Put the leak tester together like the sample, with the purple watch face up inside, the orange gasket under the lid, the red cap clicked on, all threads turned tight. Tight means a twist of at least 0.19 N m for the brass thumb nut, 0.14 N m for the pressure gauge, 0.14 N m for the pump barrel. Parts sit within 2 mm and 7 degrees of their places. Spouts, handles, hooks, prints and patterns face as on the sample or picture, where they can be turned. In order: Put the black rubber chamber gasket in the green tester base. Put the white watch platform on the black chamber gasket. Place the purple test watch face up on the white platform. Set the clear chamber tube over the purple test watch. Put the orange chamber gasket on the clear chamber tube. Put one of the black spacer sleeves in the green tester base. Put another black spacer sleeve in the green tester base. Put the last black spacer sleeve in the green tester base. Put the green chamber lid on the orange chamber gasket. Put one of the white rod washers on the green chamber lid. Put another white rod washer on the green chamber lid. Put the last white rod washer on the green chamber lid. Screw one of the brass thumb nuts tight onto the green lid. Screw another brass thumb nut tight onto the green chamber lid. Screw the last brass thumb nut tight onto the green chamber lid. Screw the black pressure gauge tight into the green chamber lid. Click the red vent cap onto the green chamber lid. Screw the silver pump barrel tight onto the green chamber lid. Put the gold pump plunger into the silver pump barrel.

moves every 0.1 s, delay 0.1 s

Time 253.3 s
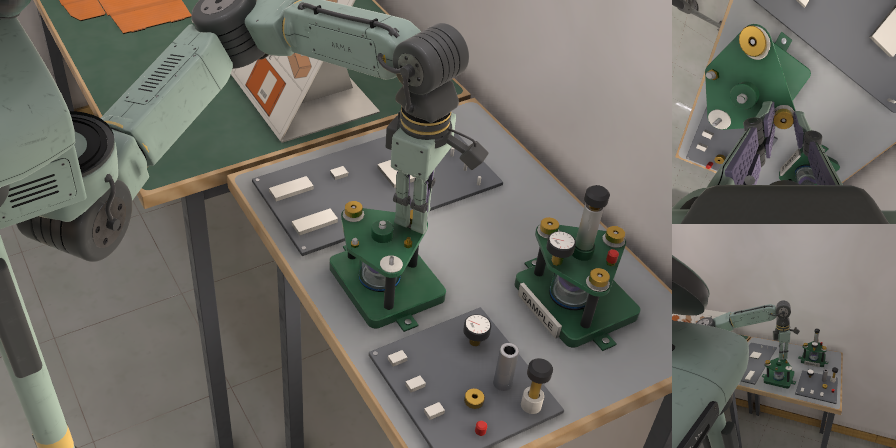C544 R529721490500600500547500588029e464685548

R499500500500458500500
R499500500500449500500e494483498
R500500500500448500500
R500500500500448500500e494482497
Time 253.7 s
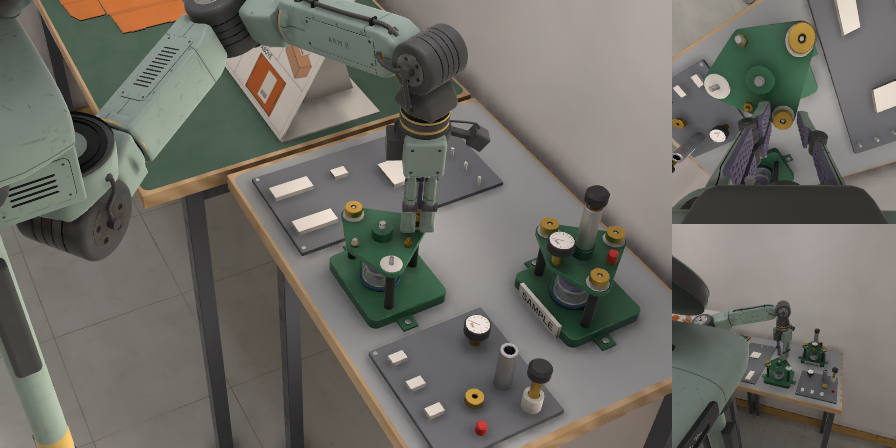C544 R529721490500600500479500598033e461678547

R500500500500448500500
R500500500500448500500e493481496
R500500500500448500500e496489497
R499499500500448500500e499498499
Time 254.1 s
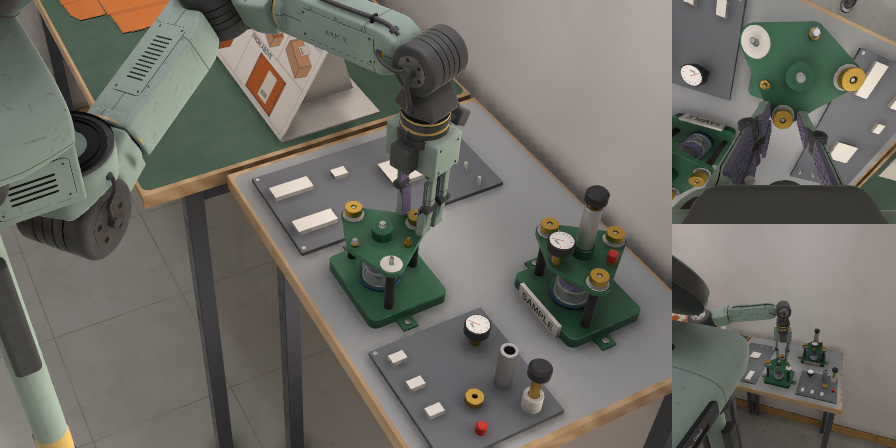C544 R529721490500600501416500554033e459672546

R500500499499448500500
R500500499500447500500e500500500
R500500500500448500500
R500500500500449500500e501503501
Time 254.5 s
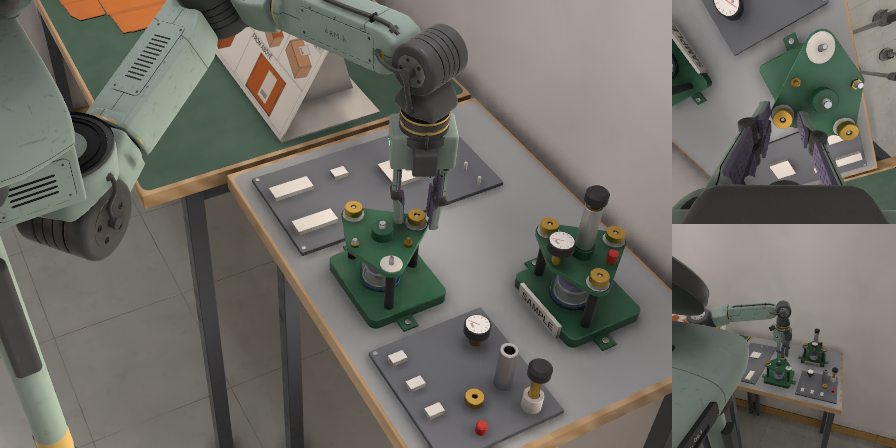C544 R529721490500600500405500470033e459671546

R500500500500448500500
R500500499500447500500e502502500
R500500500500447500500
R500500500500448500500e501504501
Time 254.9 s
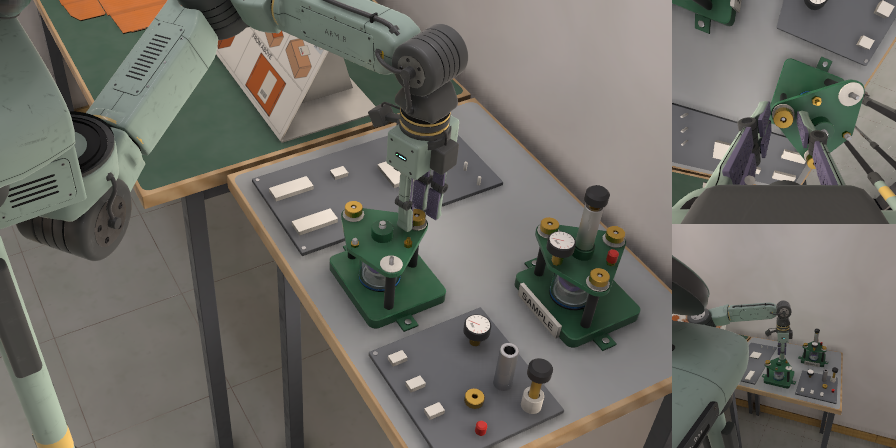C544 R529721490500600500455500411033e459671546

R500500500500448500500
R501500499499448500500e500500500
R501500500500447500500e500499500
R500500500500447500500e501503501
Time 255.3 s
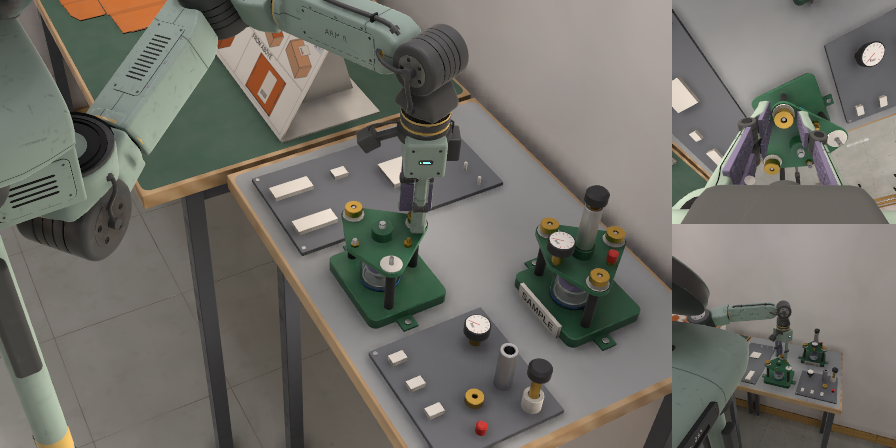C544 R529721490500600500522500402033e459671546

R500500500500447500500e500501501
R500500500500447500500
R500500500500448500500e500500500
R500500501500448500500e500503501
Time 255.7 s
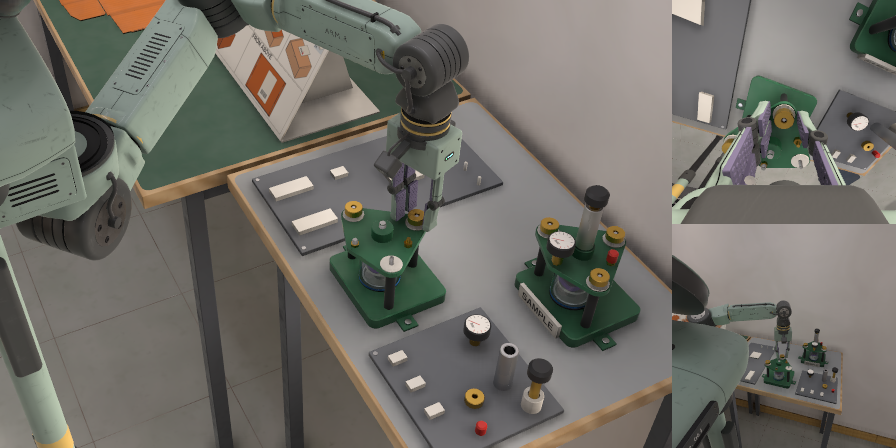C544 R529721490500600500590500456033e459671546

R500501501500448500500e501504501
R500500500500448500500
R500500500500451500482
R500499501500471500500
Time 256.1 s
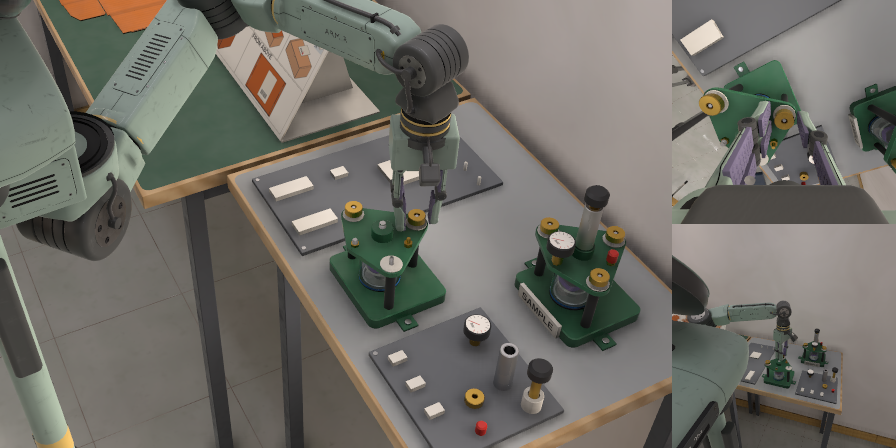C544 R529721490500600500597500526029e458669545

R500500500500495500500
R500500500500521500500
R500500499500541500500e505514504
R499500499500549500500
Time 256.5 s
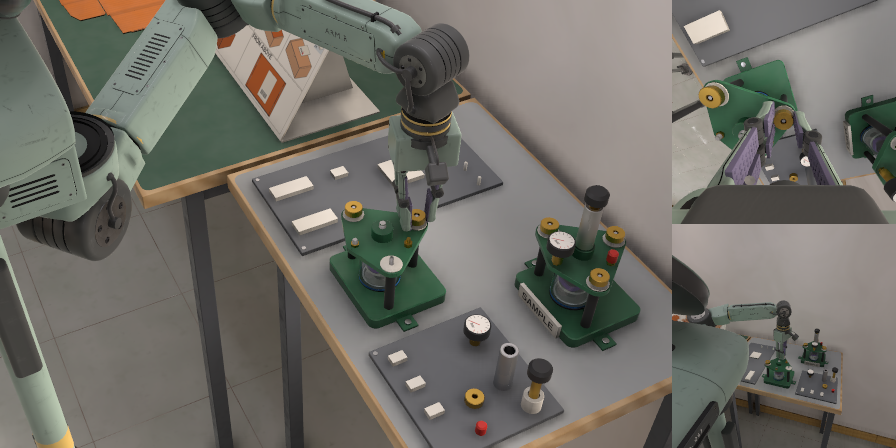C544 R530721490500600500599500489023e459672546

R499500499500551500500
R499500499500552500490e507518503
R499500499500552500500
R499500499500551501500e504511502
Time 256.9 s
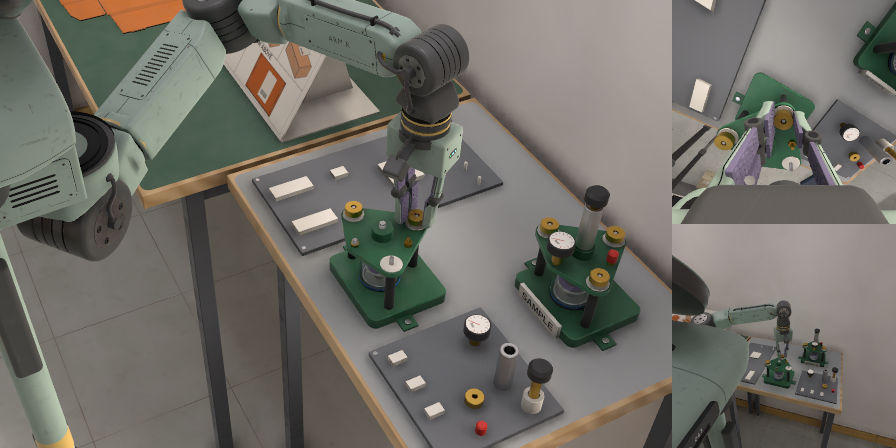C544 R530721490501600500565500424023e462680547

R498500499500552501500e500499500
R498500500500552501500e500500500
R498500500500550501500e499499500
R498500500500552501500e499499500
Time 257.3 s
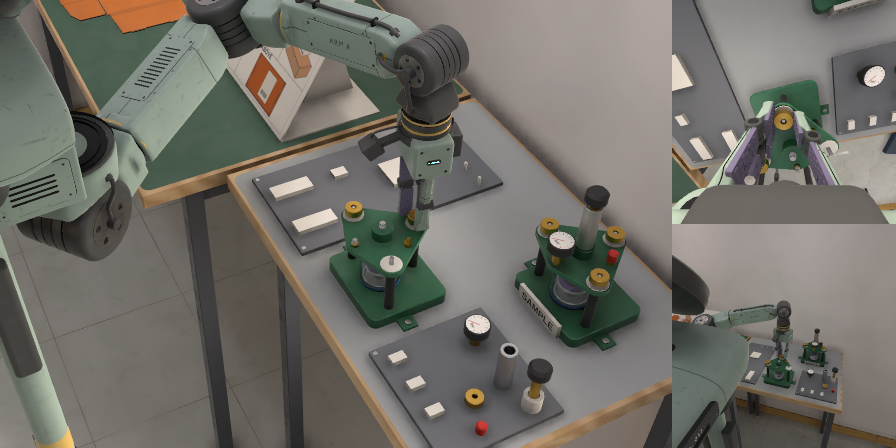C544 R530721490500600500495500400023e462680547

R498500500500551500500e501505501
R498501500500551500500e499499500
R498501501501551501500e499498500
R498501501501552501500e502503500
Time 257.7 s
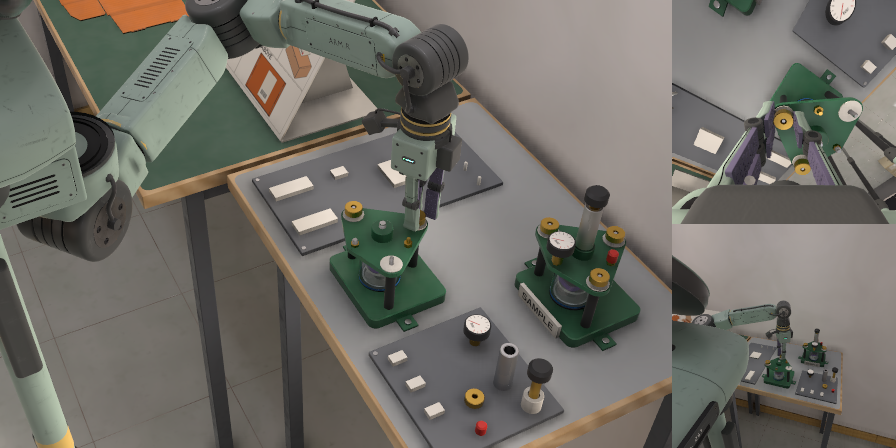C544 R530721490501600500435500424023e462680547

R498501501501552501500e499498500
R498501501500550500500e499501501
R499501501500551500500e499501501
R499501502501551500500e499498500
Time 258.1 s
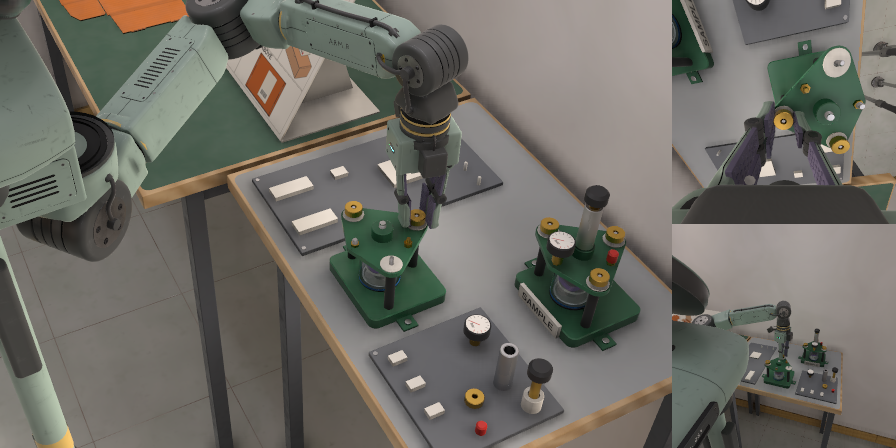C544 R529721490500600500400500490023e462681547

R499501502501552500500e499499500
R499501502501553500500e498497500
R499501501500552500500e500501500
R499501501500546500500e502506501
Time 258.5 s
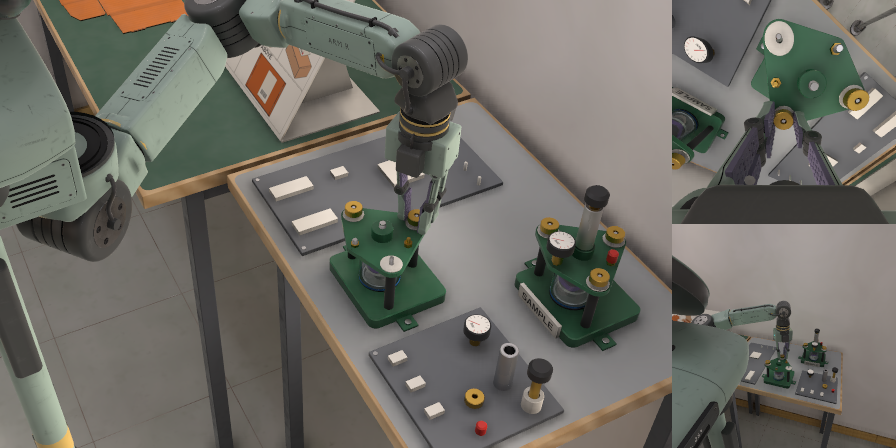C544 R529721490500600500428500569023e462680547

R499501501500541500500e499498500
R499501501500534500500e498494499
R499501501501529500500
R499500501501524501500
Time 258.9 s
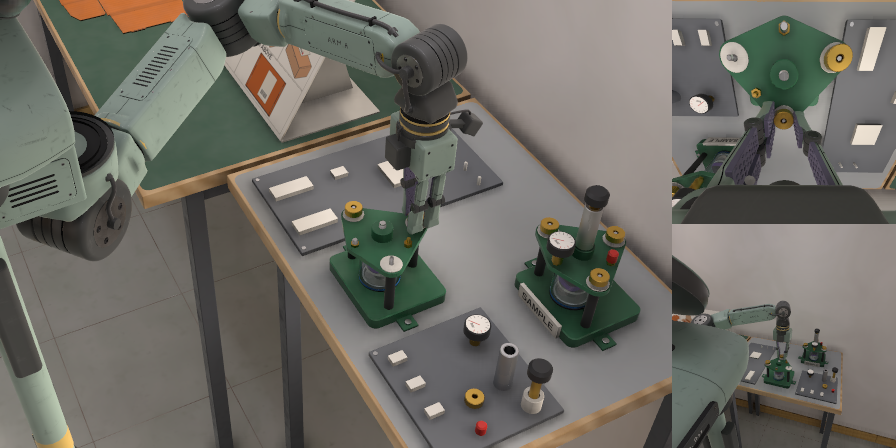C544 R529721490501600500463500593023e462680547

R498500500500520501500
R498500500500513500500
hold
R498500500500502501500
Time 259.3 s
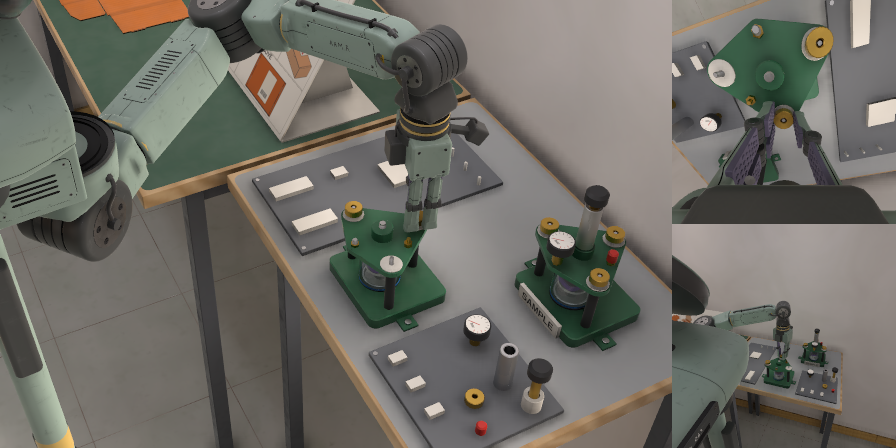C544 R529721490501600500481500598023e463682548

hold
R498500500500501501511
hold
R499499500
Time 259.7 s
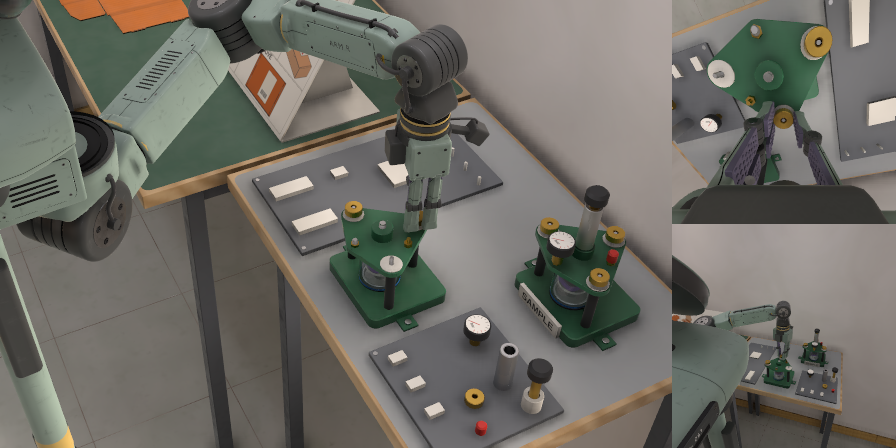C544 R529721490500600500482500598032e463682548

R499490499e500493498
R501482498500499500500e501489496
R503483489500495500500e507486491
R507490477500490500500e514487486
